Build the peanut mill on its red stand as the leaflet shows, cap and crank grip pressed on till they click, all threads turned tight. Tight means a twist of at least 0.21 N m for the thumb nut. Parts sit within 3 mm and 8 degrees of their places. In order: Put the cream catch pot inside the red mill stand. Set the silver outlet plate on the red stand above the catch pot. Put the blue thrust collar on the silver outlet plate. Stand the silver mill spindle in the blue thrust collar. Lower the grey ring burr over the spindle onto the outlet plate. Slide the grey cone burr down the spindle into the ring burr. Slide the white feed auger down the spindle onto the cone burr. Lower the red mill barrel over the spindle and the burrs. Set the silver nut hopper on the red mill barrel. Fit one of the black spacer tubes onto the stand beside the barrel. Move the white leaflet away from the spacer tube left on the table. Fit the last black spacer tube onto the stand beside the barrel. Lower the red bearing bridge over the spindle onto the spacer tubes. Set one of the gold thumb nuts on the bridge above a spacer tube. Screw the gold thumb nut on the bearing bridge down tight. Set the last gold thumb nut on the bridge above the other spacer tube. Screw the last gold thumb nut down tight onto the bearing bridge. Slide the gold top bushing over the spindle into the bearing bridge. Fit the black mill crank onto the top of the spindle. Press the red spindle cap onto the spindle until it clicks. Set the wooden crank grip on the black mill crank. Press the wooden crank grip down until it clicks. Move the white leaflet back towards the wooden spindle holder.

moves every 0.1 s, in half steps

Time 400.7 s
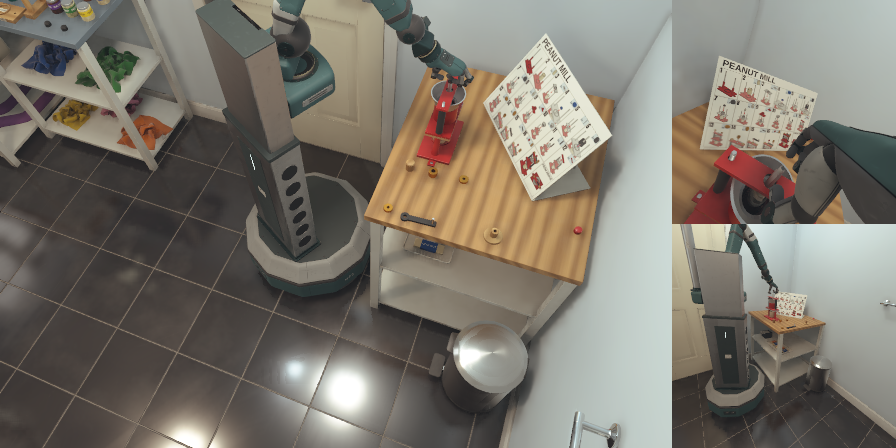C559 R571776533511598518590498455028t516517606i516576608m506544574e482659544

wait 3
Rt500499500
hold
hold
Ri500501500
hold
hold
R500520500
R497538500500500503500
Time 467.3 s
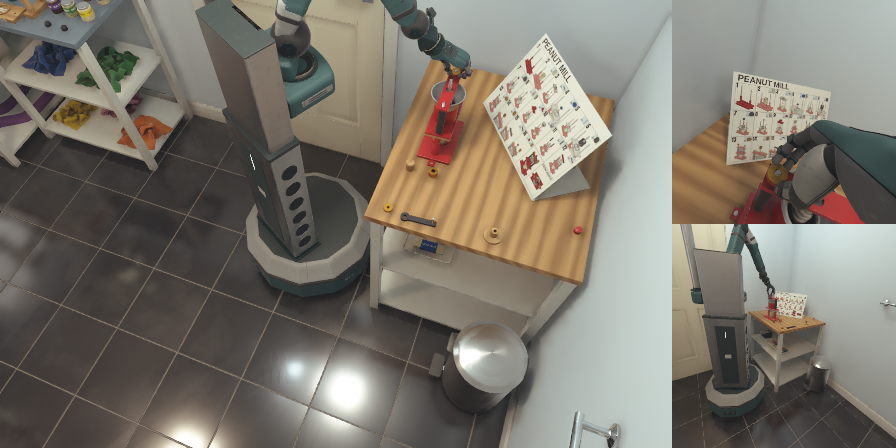C559 R577779548515594531588501452015t504533622i526562625m505564625e488661547

hold
Rt526537481m501481491
Rt515520494i497489496m501490496
Rt499500500i501500500m501500500
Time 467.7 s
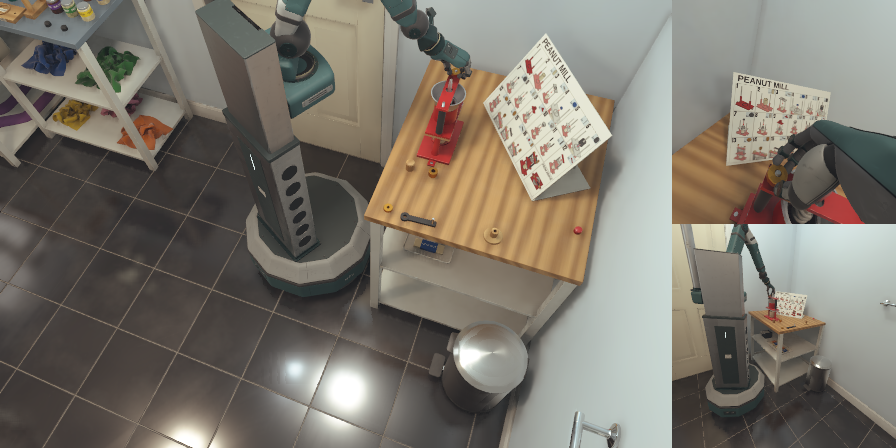C559 R577779548516594531588501452017t504532622i525563625m504564625e488661547

Rt499498500i501502500m500502500
Rt500497500i500504500m500504500
Rt505490500i500509500m500509500
Rt510490501i499509500m501511501
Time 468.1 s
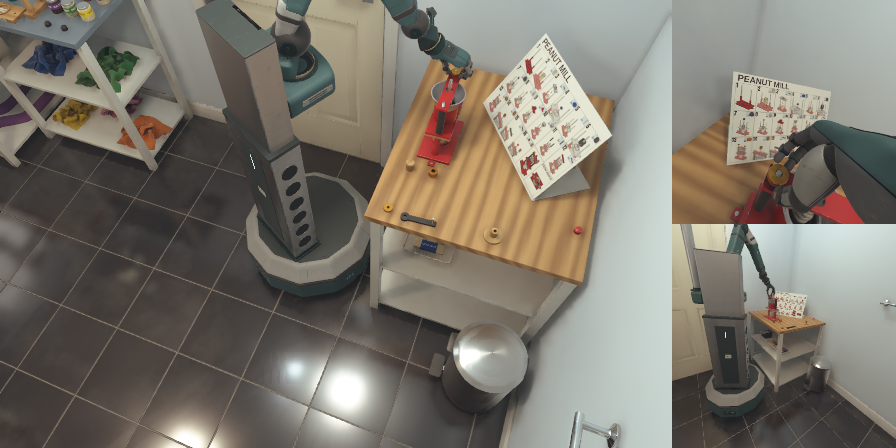C559 R577779549515594531588502452029t505525623i525570625m504568624e488661547

Rt511492501i499505500m502512501
Rt507498501i499501500m502507501
R500500500495494504500t503501501i499499500m501498500
R502498501487482508500m501495500
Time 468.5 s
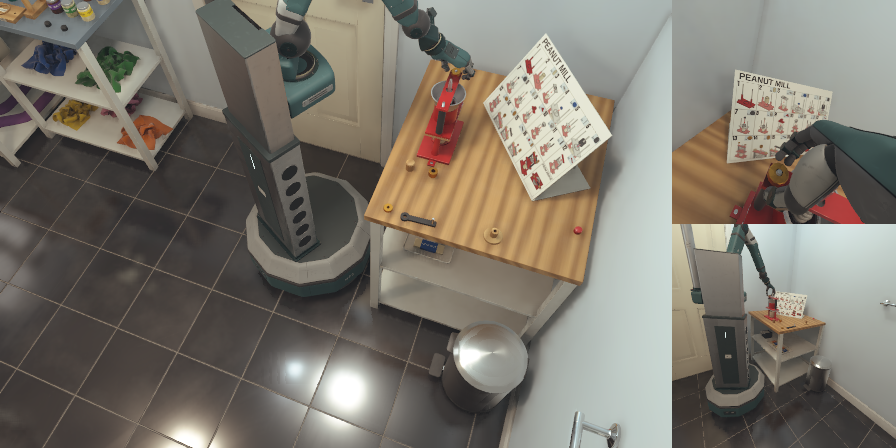C559 R577779548513595529589502455038t514521624i524572625m506575625e488661547

R503498502480474508500
R503498502477470508500t501501500
R502500504477468508500t501500500m500499500
R502500504478468507500
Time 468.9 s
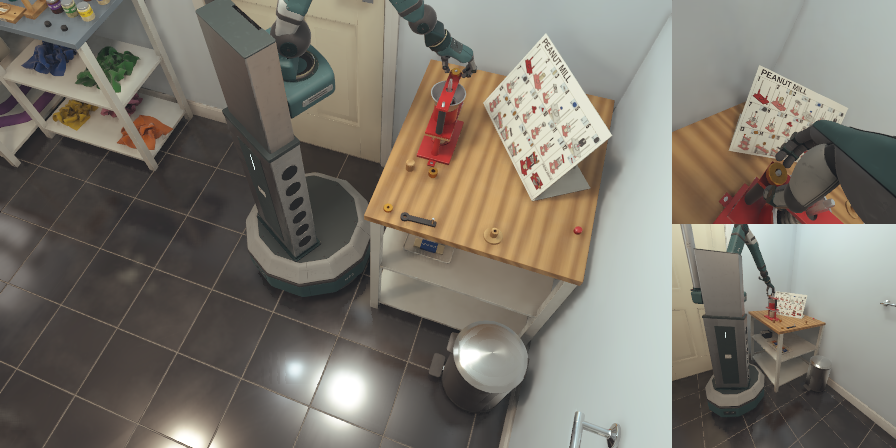C559 R577779548502599515597502475035t515522624i524572625m507572625e489661547

R501500506479468505500
R501498506479468502500
R499498504479468502500
R499500504479468502500
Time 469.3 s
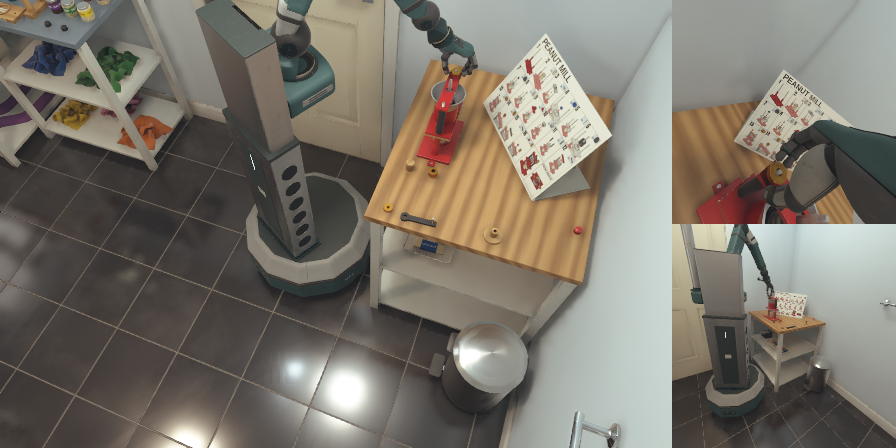C559 R577779548498600500600502497035t515522624i524572625m507572625e489661548

R501500506478468499500
R501500506478466499500
R499500504478468497500
R498500503479468495500
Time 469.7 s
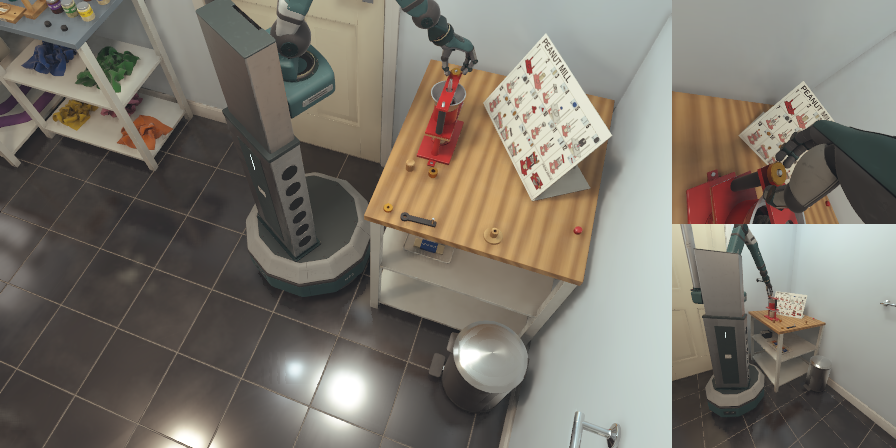C559 R577779549501599484598502520035t515522624i524572625m507572625e489661548

R497500505479468495500
R497502505477468494500
R499502504482476494500
R499500502492488497500
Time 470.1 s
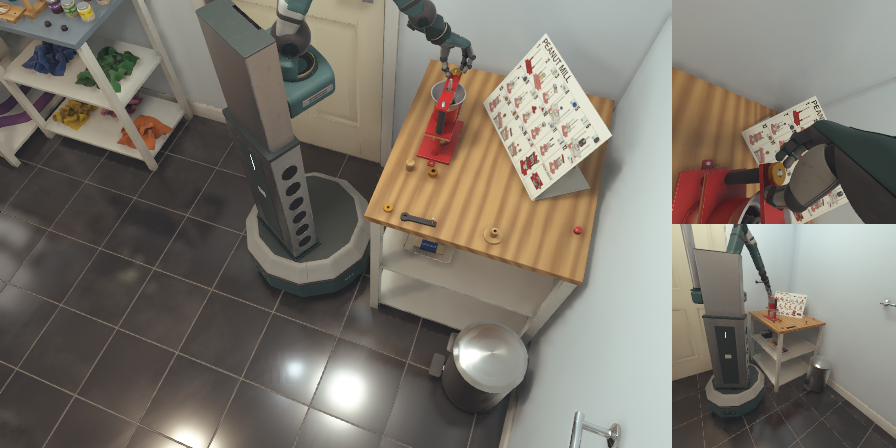C559 R577779549509595472592502538035t515522624i524572625m507572625e489661549

R499500502
R499500502500500500500
Rt500504500i500496500m500496500
hold
Rt500504500i500496500m500496500
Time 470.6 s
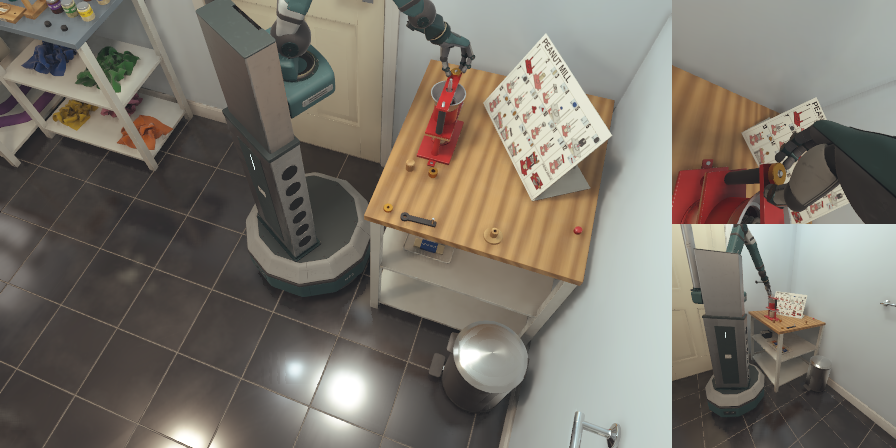C559 R577779549510595472592502539030t515524624i524569625m507569625e488661549

Rt500504500i500496500m500496500
Ri500496500m500496500
Rt500504500i500496500m500501500
Rt500506499m500497499
Rt502521493i499491497m499490496
Rt503528489i498487495m499485494
Rt503526490
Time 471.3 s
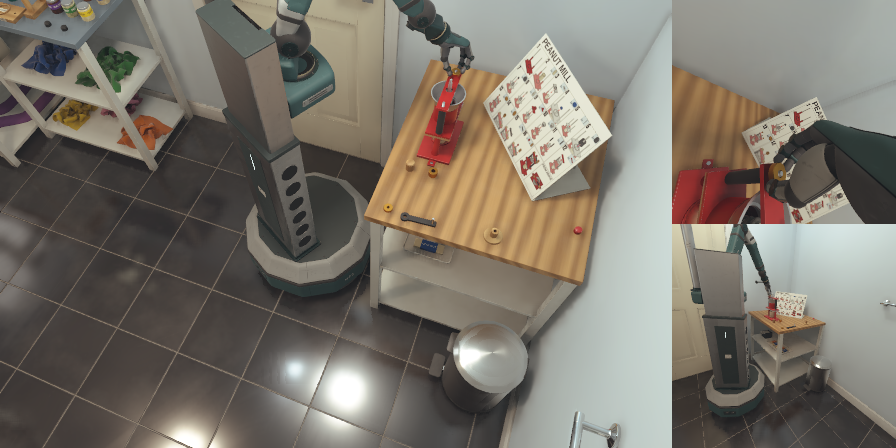C559 R577779549509595472592502538021t516530624i524565625m506566625e488661549

R501500498504506501500t502527490i498486495m500485494
R502498497514518505500i498486496
R503498495520528507500
R503498495523532506500t503527490
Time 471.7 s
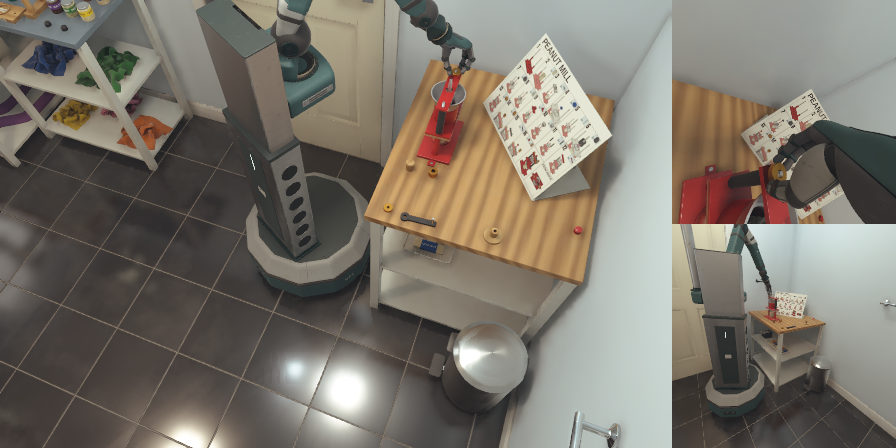C559 R577779549503598480597502526021t514529624i524564625m507566625e489661549

R502498494521532505500t505531487i497486495m498484493
R502500494522532503500t507534485i497484494m498482492
R502498494520532502500t509538482i496482493m499480491
R502498494522534501500
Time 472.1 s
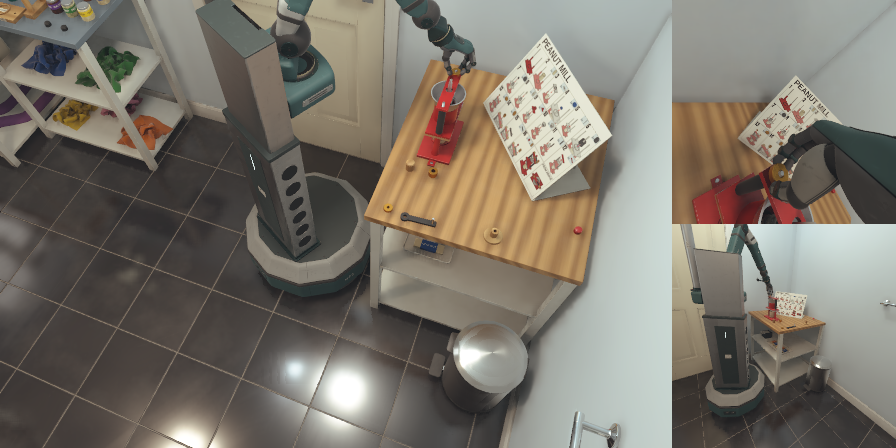C559 R577779549498600496600502504019t509530623i524563625m507566624e489661548

R501498491523534499500m499480492
R500498493521534498500t514538482
R499500492521534498500
R500500490522534496500
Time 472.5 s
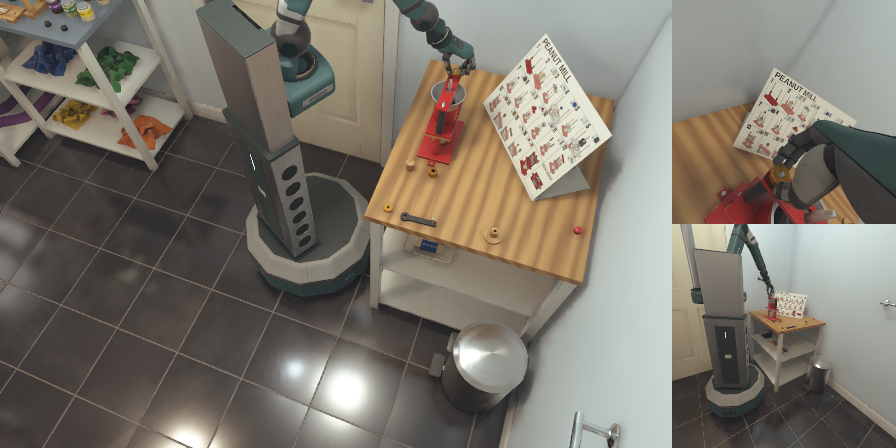C559 R577779550500599512598502481019t505531623i524562625m506566625e489661548

R498500489522534496500t519537482m499479491
R498500489522534493500
R497502490523532492500t522537482
R496502492521532491500
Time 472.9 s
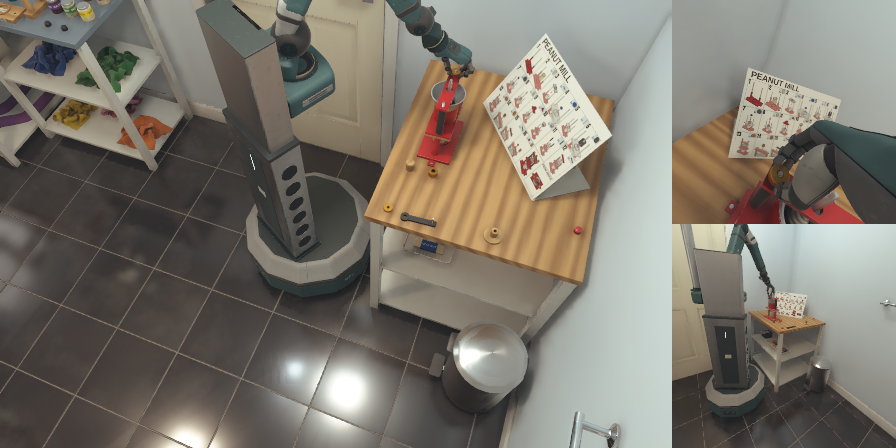C559 R577779549510596526592501460018t505531622i523563625m506566625e488661547

R497502493517526493500
R498504496511514495500t523537482i497481493
hold
Rt524536481i497481492
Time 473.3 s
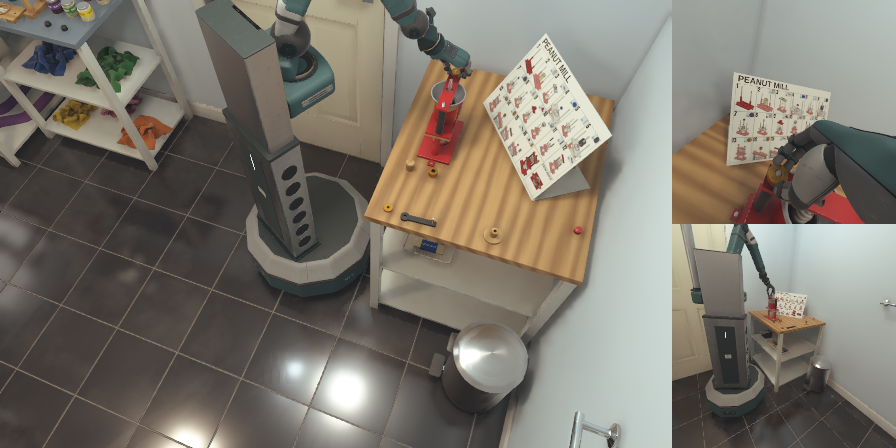C559 R577779548516594531588501452017t505532622i524563625m505565625e488661547

hold
Rt514520494i497490497m500490496
Rt499500500i499500500m500501500
Rt499498500i499502500m500502500
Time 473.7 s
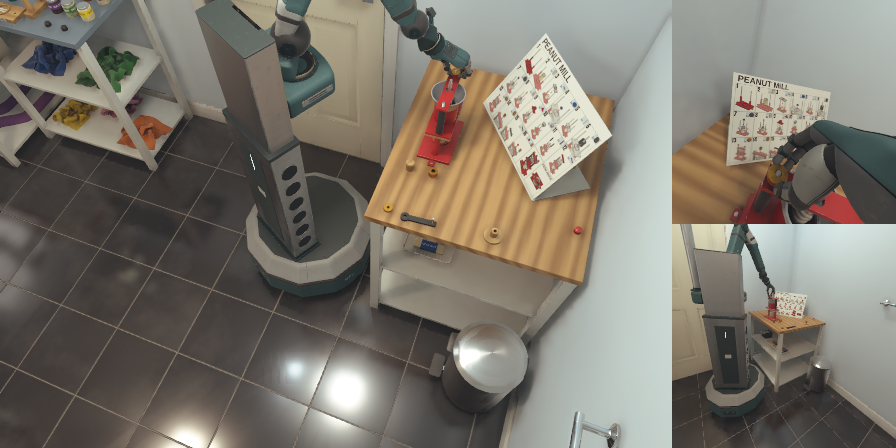C559 R577779548516594531588501452019t504531622i525563625m505566625e488661547

R502504501500500503500t500496500i499504500m500504500
Rt504491500i500508500m500508500
Rt509490501i499509500m501510500
R500502500t510493501i499506500m501510501
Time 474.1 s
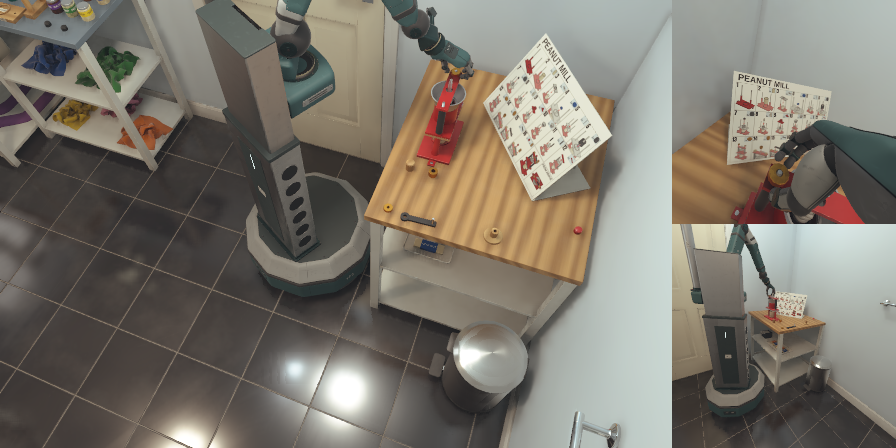C559 R577779549515594531588502452036t510522623i524572625m506574624e488661547

Rt507498501i499501500m501503501
R500500500496494502500t503501501m500497501
R502498501485482507500
R502498501479472509500t501501501m500497500
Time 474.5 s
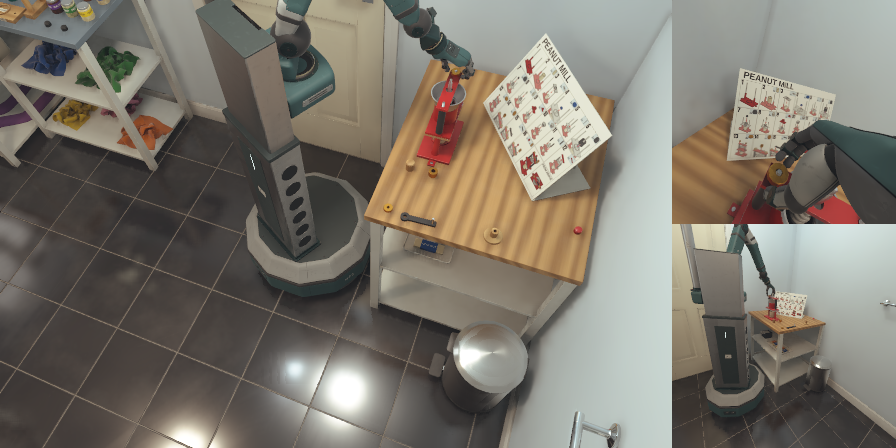C559 R577779548510596526591502459036t514521624i524572625m506573625e488661547

R503498502477468508500
R502500504477468508500
R502500504478468507500
R501500506479468505500
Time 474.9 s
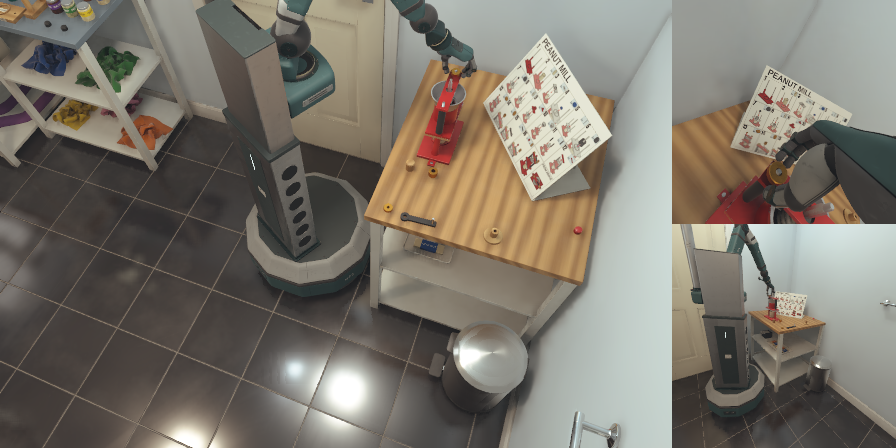C559 R577779548500599511598502481035t515522625i524572625m506572625e489661547

R501498506478468504500
R501500506479468502500
R501500506477468501500
R501500506478466499500
